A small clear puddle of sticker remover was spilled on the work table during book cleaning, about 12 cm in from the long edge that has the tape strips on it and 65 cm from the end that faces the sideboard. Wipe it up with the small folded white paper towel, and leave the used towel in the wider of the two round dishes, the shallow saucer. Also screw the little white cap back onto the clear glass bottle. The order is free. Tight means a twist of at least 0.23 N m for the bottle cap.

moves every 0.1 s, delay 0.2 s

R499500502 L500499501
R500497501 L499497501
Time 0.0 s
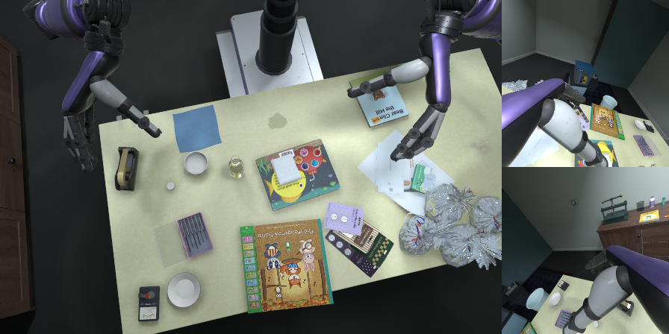C576 R415708314542555428410515459168t526481716i537682718m507683719r478684713l451681680e336734440 L584703330431562462449497586168t526518716i537318718m507317719r478316713l451319680e710724426

R500493502e500489494 L500493502e493508498
R499487502e503490492 L500488502e489509498
R499483502e503486492 L499483502e489503499
R499480502e503481493 L499479502e489498499
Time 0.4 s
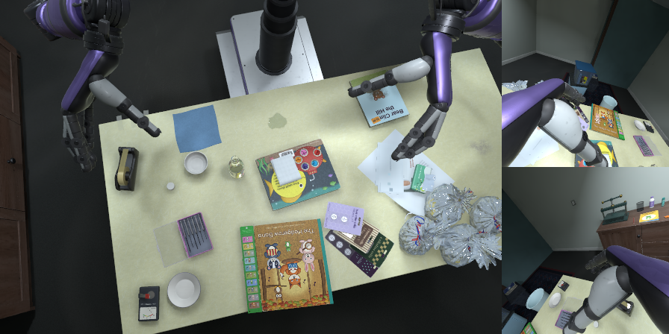C576 R415707315542555428410515459168t526481716i537682718m507683719r478684713l451681680e336734439 L585701330431561462449496586168t526518716i537318718m507317719r478316713l451319680e709724425

R500477502e503479492 L499476502e489494499
R500472502499500500500e503476491 L499472501e488491499
R500472503e503476491 L499473501e489490499
R499476502e503478493 L499476501e492490501
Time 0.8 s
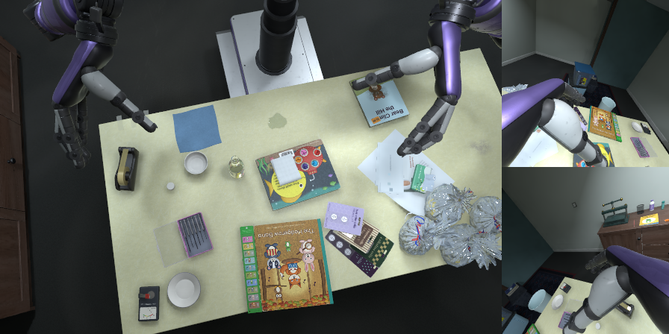C576 R415697315542555428410515459168t526481716i537682718m507683719r478684713l451681680e339730436 L584691330431561462450496586168t526518716i537318718m507317719r478316713l451319680e705722425

R499479501e504481494 L499479502499500500500e493491502
R500480501e504482493 L499479501e494491502
R500480502e504482493 L500480502e494491502
R499480502e504483493 L500480502e494491502
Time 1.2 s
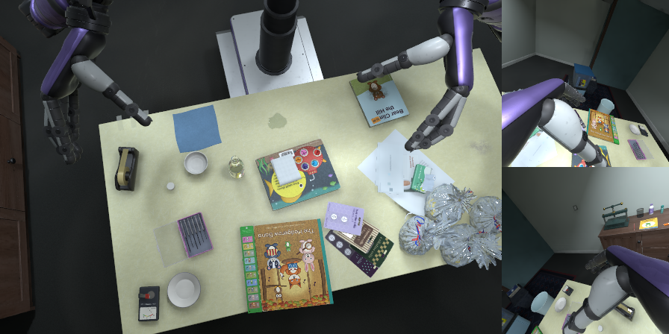C576 R415687315542555428410515459168t526481716i537682718m507683719r478684713l451681680e341723434 L584681330431561462450497586168t526518716i537318718m507317719r478316713l451319680e702715425

R499481502e505484493 L500480501e493490502
R500481502e505483493 L499481501e493490502
R500481501e505483493 L499481501e494490502
R500481501e505483493 L500480501e494489501
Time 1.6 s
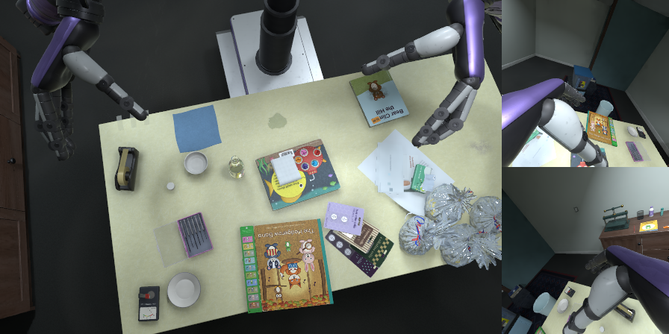C576 R415679315542555428410515459168t526481716i537682718m507683719r478684713l451681680e343717433 L584674330431561462450497586168t526518716i537318718m507317719r478316713l451319680e700709425

R499481502e506484492 L500480501e494490501
R499481502e506484492 L499481502e493490501
R499481502e506485492 L499481502e493490501
R499481502e507485492 L499481502e494490501
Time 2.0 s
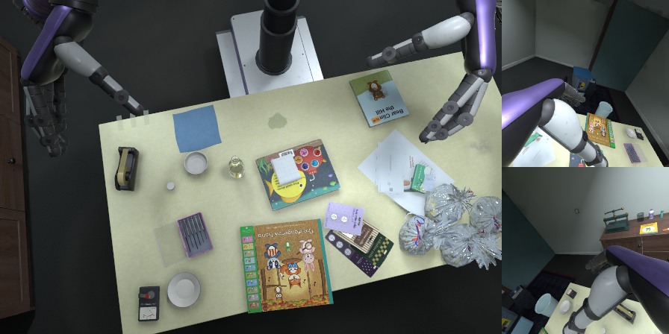C576 R415670315542555428410515459168t526481716i537682718m507683719r478684713l451681680e345712431 L584665330431561462450497586168t526518716i537318718m507317719r478316713l451319680e698703426

R500481502e507486492 L499482501e494490501
R500481501e508485491 L499481501e493490501
R499481501e508485491 L500480502e493489501
R499481502e509486491 L500480502e493489501
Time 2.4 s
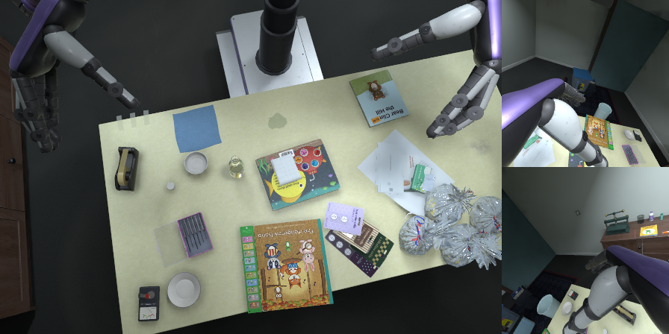C576 R415662315542555428410515459168t526481716i537682718m507683719r478684713l451681680e347706430 L584657330431561462450497586168t526518716i537318718m507317719r478316713l451319680e696697426

R499480502e510486490 L500480501e492490501
R500479502500500500500e511486489 L500480501e491490500
R500480501e512487488 L500480501e491489500
R500480501e513490488 L499480501e490491499
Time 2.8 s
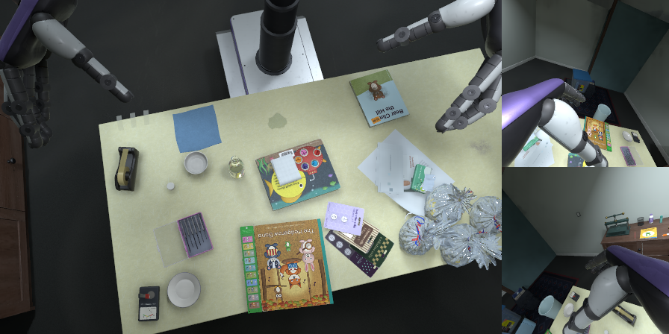C576 R415654315542555428410515459168t526481716i537682718m507683719r478684713l451681680e350701428 L584649330431561462450497586168t526518716i537318718m507317719r478316713l451319680e693691426

R499483502e514493489 L499483502500500500500e490493500
R500488502e515497492 L499487502e490496502
R500492501e516502491 L499492501e490502502
Re514505490 Le491506500
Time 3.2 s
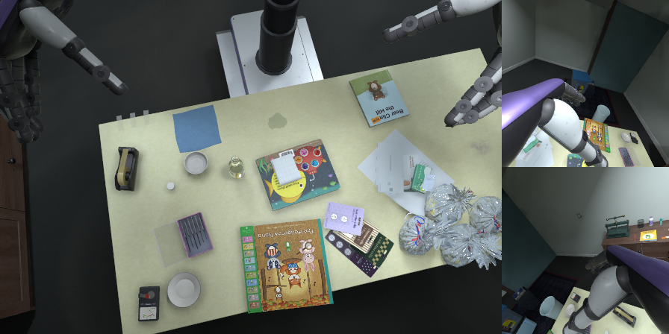C576 R415647315542555428410515459168t526481716i537682718m507683719r478684713l451681680e354697425 L584641330431561462450497586168t526518716i537318718m507317719r478316713l451319680e690685426

R500500501 L499500501
hold
hold
hold
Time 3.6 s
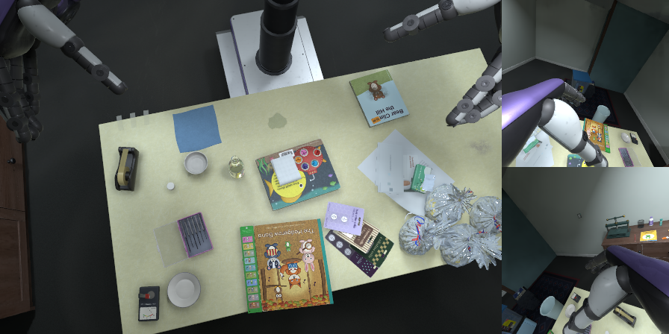C576 R415646314542556428410515459168t526481716i537682718m507683719r478684713l451681680e359699423 L584641329431561462450497586168t526518716i537318718m507317719r478316713l451319680e687686426

hold
Ri501500500r500496501
Ri502500500m501500500r500457500l501482508
Ri504500500m503500500r502405470l507431507
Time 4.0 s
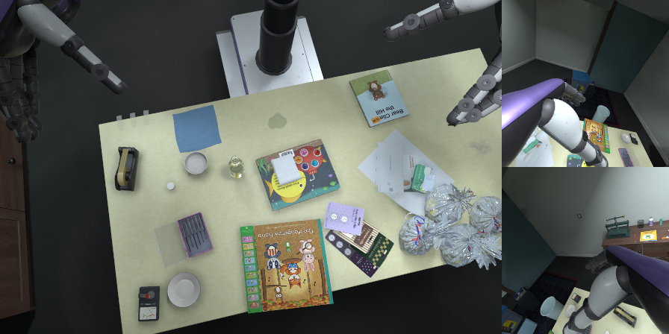C576 R415646314542555428410515459168t526481716i537682718m507683719r478684713l451681680e359699423 L584641329431561462450497586168t526518716i537318718m507317719r478316713l451319680e688686426

Rm504500500r504399425l512394470
Rr504437415l511413424
Rr502482438l505460425
R499499502500500500500r501498475l500497460
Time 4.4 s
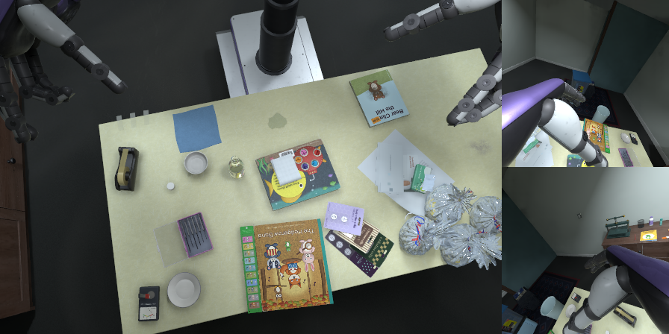C576 R415646314542555428410515459168t526481716i540682718m510683719r480588680l458607684e359699423 L584640330431561462450497586168t526518716i537318718m507317719r478316713l451319680e688686426

Rl501501490
Rr500500496l501500497
Rl501500497 Li501500500r500504501
Rr500501498l501500497 Li502500500m501500500r500543500l501518508
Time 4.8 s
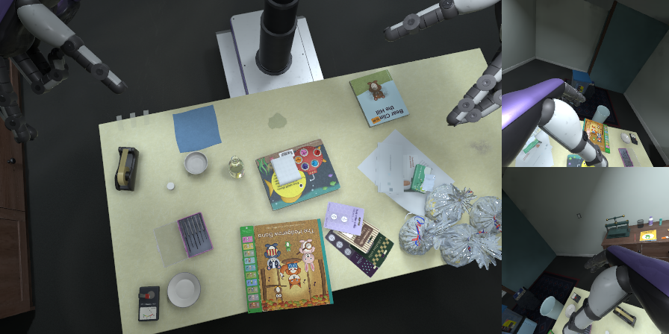C576 R415646315542555428410515459168t526481716i541682718m511683719r483570619l463567610e359699423 L584640330431561462450497586168t526518716i537318718m507317719r478316713l451319680e688686426

Rl501500497 Li504500500m503500500r502595470l507569507
Rl500500497 Lm504500500r504601425l512606470
Rl500501498 Lr504563415l510587424
Lr502518438l505540425
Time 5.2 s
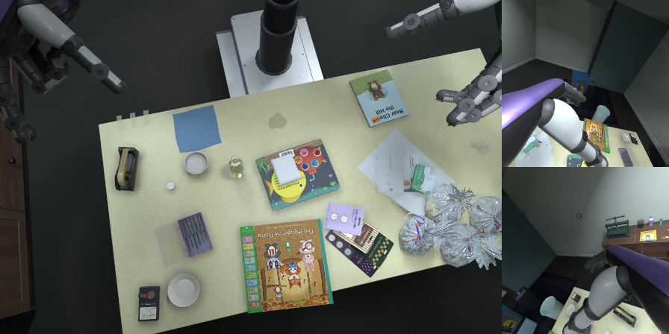C576 R415646314542555428410515459168t526481716i541682718m511683719r483570616l463567606e359699423 L584640330431561462450497586168t526519716i540318718m509317719r479392698l455369691e688686426

Lr501502475l501505457
Lr500500491l500498486
R500499501500499500500t500505501i501492501m500495500 L499498502500500500500r500500496l501498494
R500503501500497501500t500512502i501485501m500488500e497498504 Ll501499497
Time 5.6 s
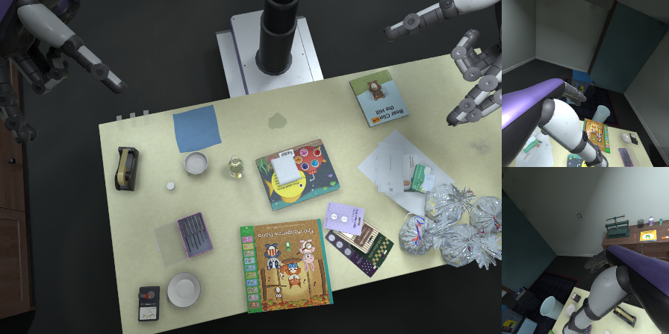C576 R415646314542555428410515459168t526481716i541682718m511683719r483570616l463568605e359699423 L584640330431561462450497586168t526519716i541318718m511317719r482430619l462433609e688685426

R499509500501494503500t500512501i500486500m500488500e490497513
R499515500502490504500t500513500i500489500m500488500e485497521
R500519499502487505500t500510500i500488500m500488500e489502522 L499499501
R501523497502486506500t500512500i500487500m500488500
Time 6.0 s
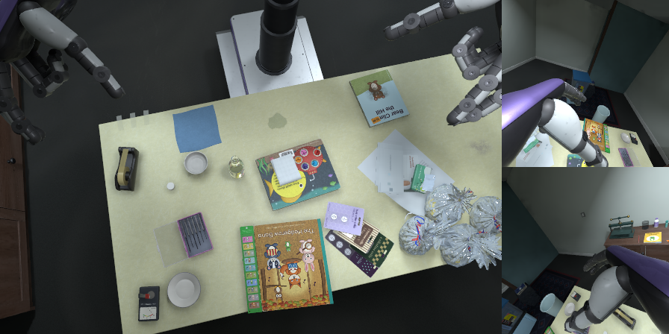C576 R415649314545558432413513453149t526494718i541666719m511671719r483570616l463568605e356698427 L584640330431561462450497586168t526519716i541318718m511317719r482430616l463432605e687685426

R501525497503485507500t500512500i500488500m500488500 L500499501
R501526497503484507500t500511500i500488500m500488500
R501525497502485507500t500511500i500488500m500488500
R501525497502485507500t500510500i500488500m500488500
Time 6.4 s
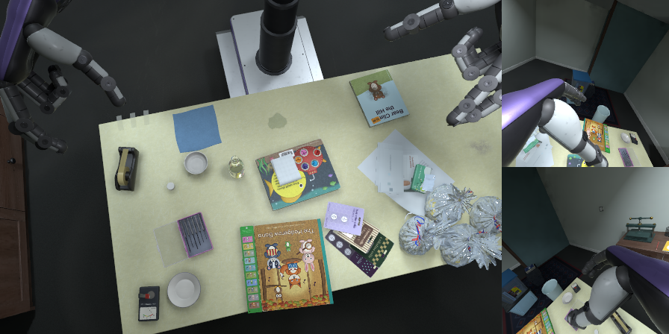C576 R417660313553566447425507434119t527509718i541651719m511656719r483570616l463568605e353701437 L584640329431561462450497586168t526519716i541318718m511317719r482430616l463432605e687685426

R502525497502485506500t500510500i500488500m500488500
R502526497502485506500t500510500i500488500m500488500
R502526497502486507500t500510500i500488500m500488500
R503526497502486507500t500510500i500488500m500488500
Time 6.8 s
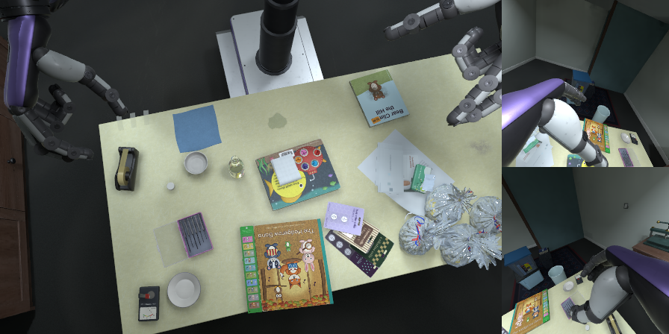C576 R418670312557573463442504419094t526520718i541637719m511642719r483570616l463568605e351703443 L584640329431561462450497586168t526519716i541318718m511317719r482430616l463432605e688685426

R504525497501485507500t500510500i500488500m500488500
R503526497501485507500t500510500i500495500m500488500
R503527498501486507500t500510500i500495500m500490500
R503527497500486507500t500511500i500497500m500495500
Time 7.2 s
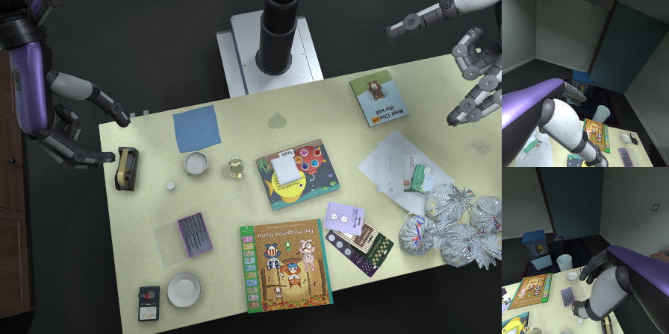C576 R420683311555582483467503406062t526534718i541620719m511624719r483570616l463568605e349701444 L584640329431561462449497586168t526519716i541318718m511317719r482430616l463432605e687685426

R504527497499485507500t500500499i500498500m500499500l500500499
R505528497499485507500t500507499i500495499m500495499r500500497l500500497
R504529498498485507500t500504500i500499500m500499500r500500499l501500500
R504529498497486506500t500504500r500500501
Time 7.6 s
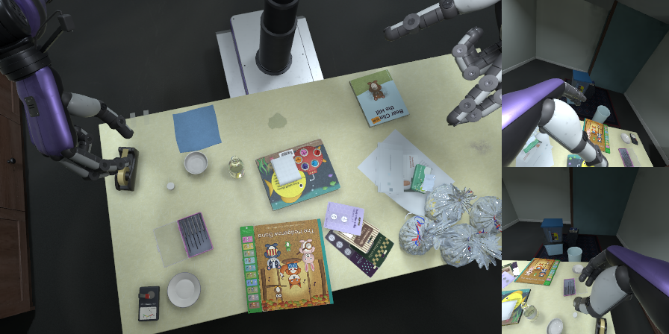C576 R422696310548588498491503400049t526542717i541617719m511618719r483570616l462568604e347697443 L584640330431561462449497586168t526519716i541318718m511317719r482430616l463432605e687685426

R505529499497486506500i500501500m500501500r500500501
R506530499497485506500t500501500i500501500m500501500r500500501
R506531498496485506500
R506532498495485506500
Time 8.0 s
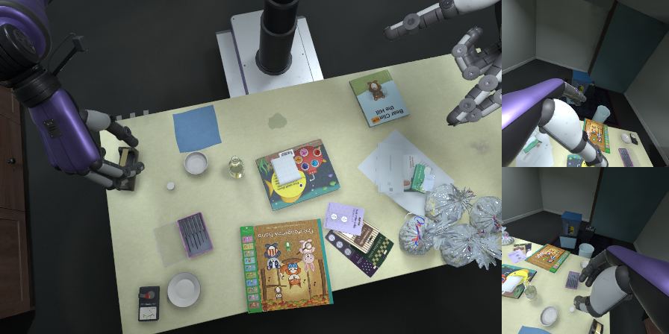C576 R423709309537593508516502401043t527546717i541615719m511616719r483570616l463568604e347695440 L584640330431561462449497586168t526519716i541318718m511317719r482430616l463432605e687685426

R505532499494485506500
R506531500494485505500
R506532500494485505500
R506532500493485505500
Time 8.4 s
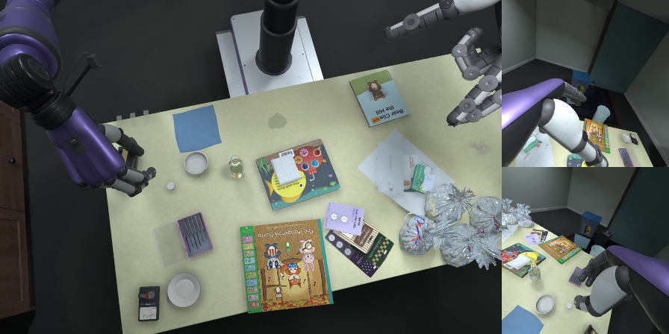C576 R425724307525596511541500409042t527548717i541616719m511616719r483570616l463568605e349696436 L584640329431561462449497586168t526519716i541318718m511317719r482430616l463432605e687685426

R506532500493485505500
R506533500494485506500
R506533500494485506500
R506533500494485505500
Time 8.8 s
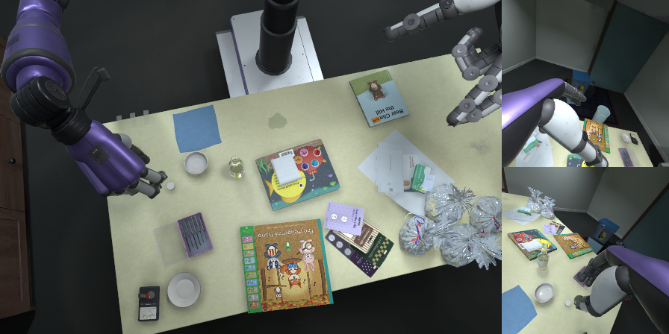C576 R427738306514599509562498422042t527548717i541616719m511616719r483570616l463568605e352699435 L584640329431561462449497586168t526519716i541318718m511317719r482430616l463432605e687685426

R506534500494485505500
R505538501494486504500
R504542501495489504500
R502543502497494502500
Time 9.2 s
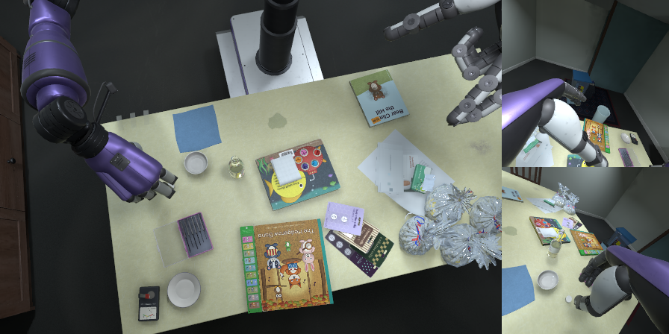C576 R429753305503600504579500439042t527548717i541616719m511616719r483570616l463568605e356702432 L584640330431561462449497586168t526519716i541318718m511317719r482430616l463432605e687685426

R502540502498497501500
R500531502
R500521501
R499510501
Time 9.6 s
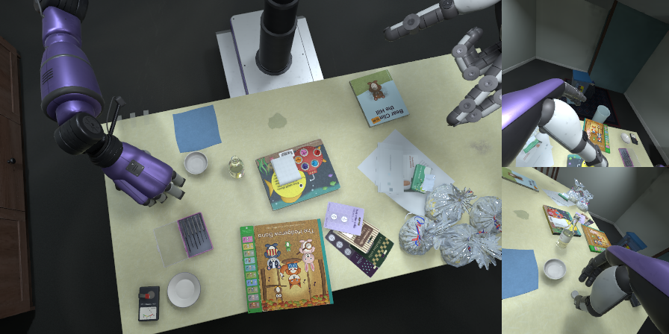C576 R430771305500600501585501447042t527548717i541616719m511616719r483570616l463568605e360708432 L584640329431561462450497586168t526519716i541318718m511317719r482430616l463432605e687685426

hold
hold
hold
hold
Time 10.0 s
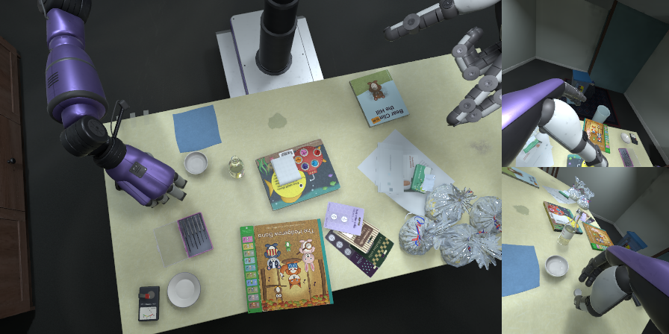C576 R430776305500600500585500447042t527548717i541616719m511616719r483570616l463568605e361710433 L584640329431561462450497586168t526519716i541318718m511317719r482430616l463432605e687685426

hold
R499499502
R499498503
hold
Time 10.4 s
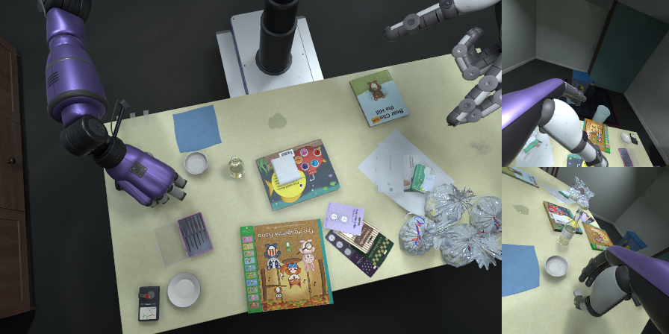C576 R430776305500600500584500446042t527548717i541616719m511616719r483570616l463568605e361710434 L584640329431561462450497586168t526519716i541318718m511317719r482430616l463432605e687685426

hold
hold
R499506500
R499513499t500503500i500499500m500498500r500500497l500500498
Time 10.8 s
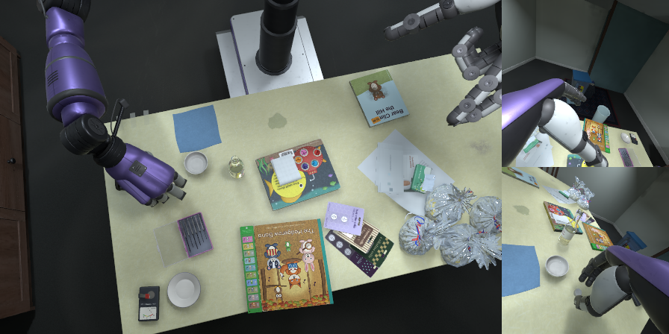C576 R430775305500600500584500446042t527548717i541616719m511616719r483570616l463568605e361710434 L584640329431561462450497586168t526519716i541318718m511317719r482430616l463432605e687685426

R499514500t499501500m500499500r499500500l500500499
R499511500t500502500m500499500r500500499l500500499
R500509501t499499500r500500501l500500501
R500509502
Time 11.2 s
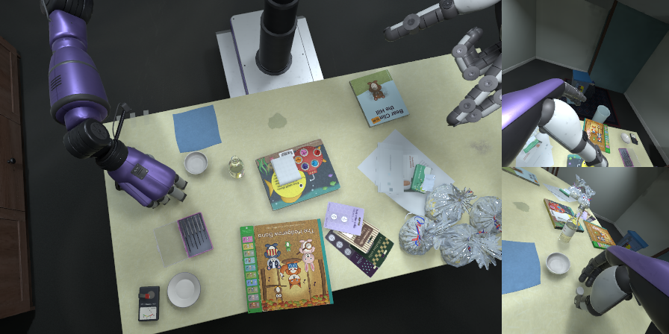C576 R430780305500600500585500447039t527550717i541615719m511615719r482570615l463568603e362711434 L584640329431561462449497586168t526519716i541318718m511317719r482430616l463432605e687685426

hold
R499501501
Rl501500500
hold
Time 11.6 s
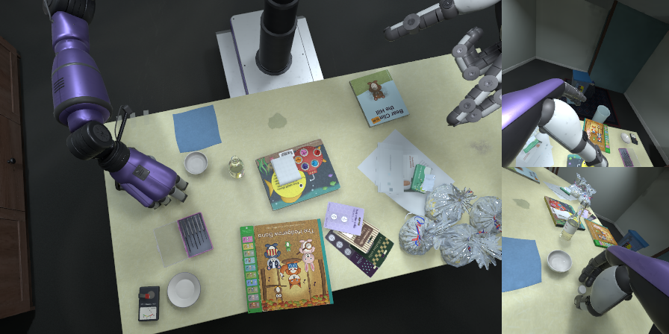C576 R430784305500600500584500447040t526549717i541615719m511615719r483570615l462568604e363713434 L584640329431561462450497586168t526519716i541318718m511317719r482430616l463432605e687685426

hold
R499501502
R500502502
R500502501
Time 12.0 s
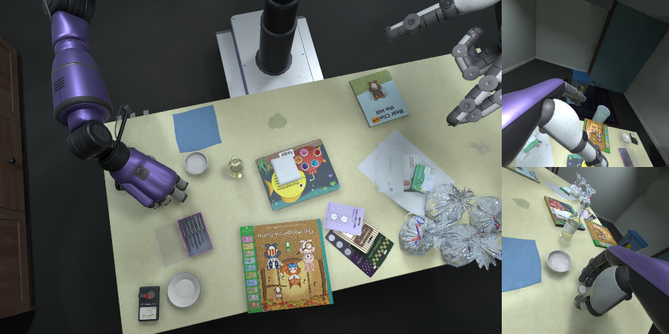C576 R430784305500600500584500446040t526549717i541615719m511615719r483570615l463568604e363713434 L584640329431561462450497586168t526519716i541318718m511317719r482430616l463432605e687685426

hold
hold
hold
Rt500504500i500496500m500495500
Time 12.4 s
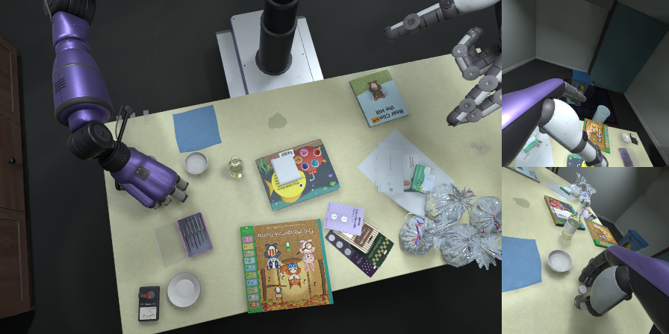C576 R430784305500600500584500446040t526549717i541615719m511615719r483570615l463568604e363713434 L584640329431561462450497586168t526519716i541318718m511317719r482430616l463432605e687685426

hold
Rt500504500i500495500m500495500
Rt500504500i500495500m500495500
Rm500495500
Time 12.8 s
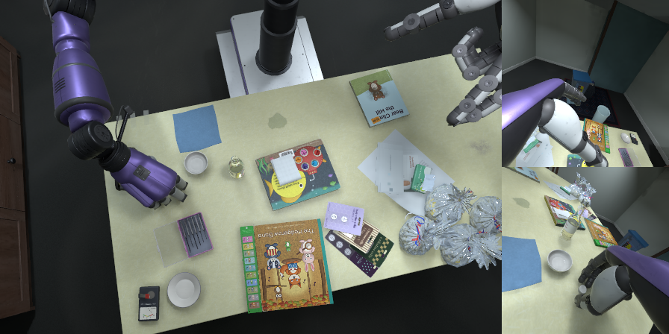C576 R430784305500600500584500446033t526552717i541611719m511611719r483570615l463568604e363713434 L584640329431561462450497586168t526519716i541318718m511317719r482430616l463432605e687685426

Rt500504500i500495500m500495500
Rt500504500i500495500m500495500
Rt500504500i500495500m500495500
Rt500504500i500495500m500495500
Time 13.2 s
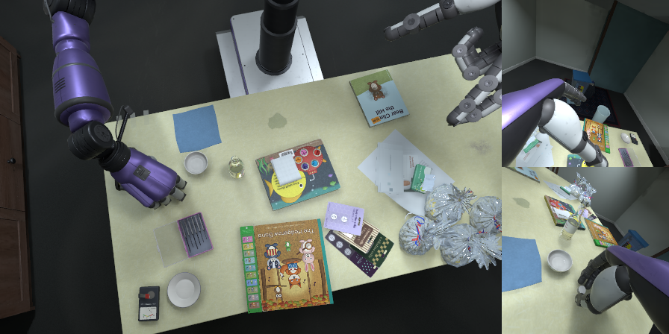C576 R430784305500600500584500446024t526555718i542606719m511605719r483570615l463568604e363713434 L584640329431561462450497586168t526519716i541318718m511317719r482430616l463432605e687685426

Rt499500500i500495500m500499500
Ri500495500m500501500
Rt500504499i500499499m500498499
Rt501507499i499500499m500497499r500501495l501501496
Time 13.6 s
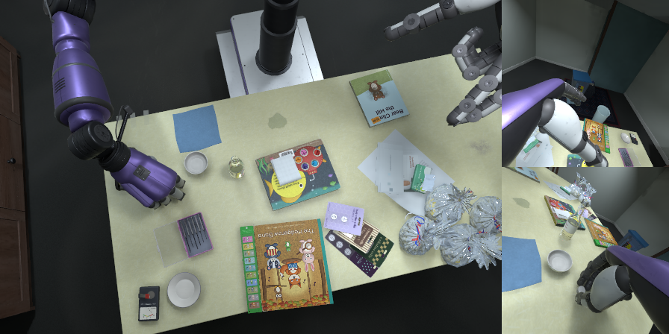C576 R430784305500600500584500446018t526556718i542600720m511602720r483570615l463568604e363713434 L584640329431561462450497586168t526519716i541318718m511317719r482430616l463432605e687685426

Rr500500495
Ri499498500r500500495l501501496
Rm500497499r500500495l500501496
R500498502i500497499r500501495l500501496
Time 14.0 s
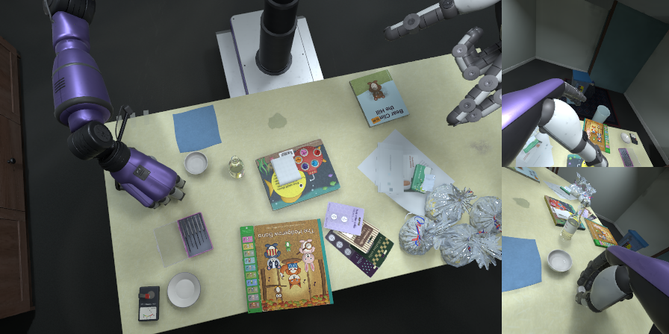C576 R430784305500600500584500446017t526558718i541601719m511601719r483571612l463569601e363713434 L584640330431561462450497586168t526519716i541318718m511317719r482430616l463432605e687685426

R499495502r500501495l500501496
R499491501
R499489501r499502497l500501498
R500487501
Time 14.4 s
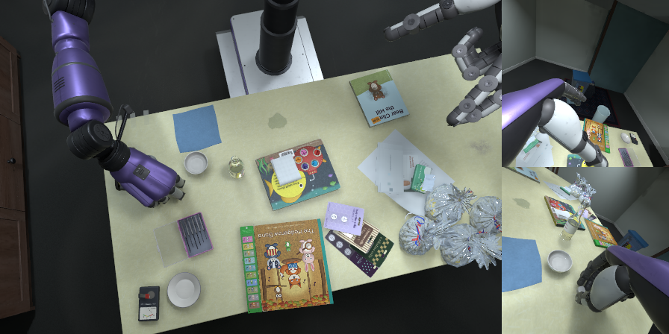C576 R430783305500600500584500446017t526558718i542600719m511601719r483571605l462571595e363713435 L584640329431561462450497586168t526519716i541318718m511317719r482430616l463432605e687685426

R500484501
R500480501
R499479501
R499483501
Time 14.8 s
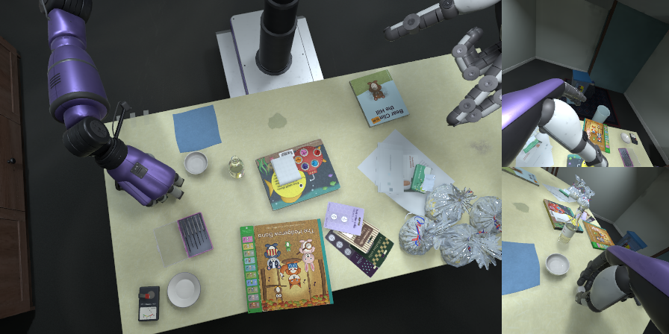C576 R430777305500600500584500446017t526558718i542600719m511601719r482573603l462572594e361711434 L584640329431561462450497586168t526519716i541318718m511317719r482430616l463432605e687685426

hold
hold
hold
hold
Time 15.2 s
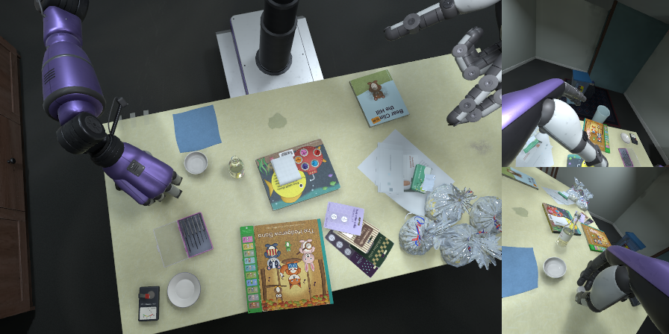C576 R430772305499600500584500446017t526558718i542600719m511601719r482573603l462572594e360708433 L584640330431561462450497586168t526519716i541318718m511317719r482430616l463432605e687685426

R503493502500497499500 L497505501t500492502i501511501m500508500
R507487503500494500500 L493513500500501500500t500488502i501515501m500512500
R512481504500490500500 L489521499500502501500t500489501i500513500m500512500
R517476505500486500500 L487527498499503501500t500489500i500511500m500512500
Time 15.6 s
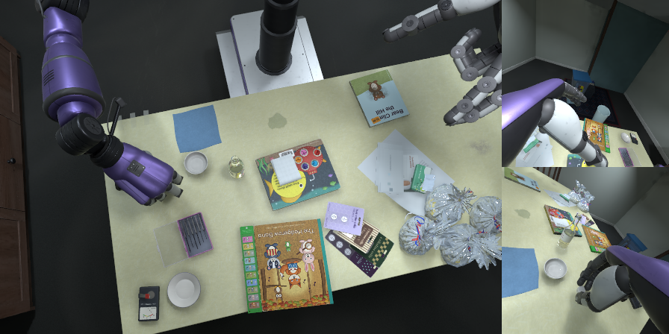C576 R431770305500600500586500449017t526558718i542600719m511601719r482573603l462572594e360708433 L583642329431562462450497586165t527514717i541325720m511322719r482430616l463432605e687686426

R519471505500484500500 L483536497499504501500t500491499i500512500m500512500
R521468505501483500500 L480543497499504501500t499489500i500512500m500512500
R521467505501482500500 L479546496499504502500t499489500i500512500m500512500
R522468506501482500500 L478547496499504502500t500488500i500512500m500512500e493533521
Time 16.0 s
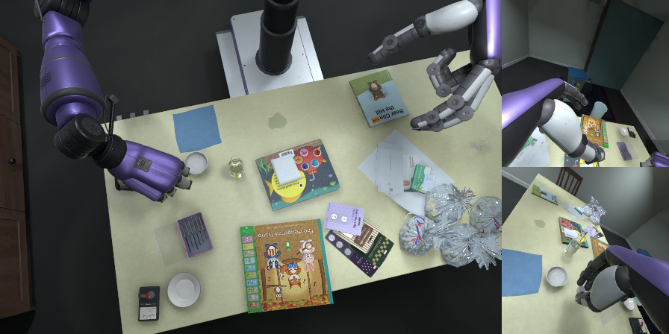C576 R438760307500600499595500469017t526558718i542600719m511601719r482573603l462572594e362706426 L577656328429561466455497589133t527499718i542342719m511338719r482430616l463432605e686694430

R522467506501482499500 L479547496499504502500t500489500i500512500m500512500e493530521
R522467505501482499500 L479547497499504502500t500490500i500511500m500512500e491529520
R521468505501483499500 L479547497499504502500t500490500i500505500m500511500e490529519
R522468505502483500500 L478547497499504502500t500490500i500504500m500505500e489526517
